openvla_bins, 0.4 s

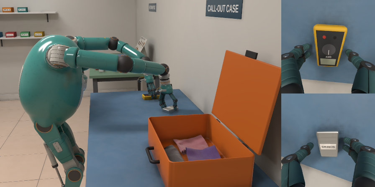R 173 80 1883, 18 94 29, -65 -11 75, 78, tips 0 -48 146, 12 47 147, -12 47 147. L 76 6 2149, 18 94 29, -24 -24 94, 93, tips 0 56 146, 12 -55 146, -12 -55 147. Base. Camera 1419, -1 -96 -27

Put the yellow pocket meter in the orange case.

128 129 128 128 128 128 146 128 132 128 128 124 128 128 124 128 128 129 128 128 128 128 175 128 122 128 128 132 128 128 131 128 128 128 128
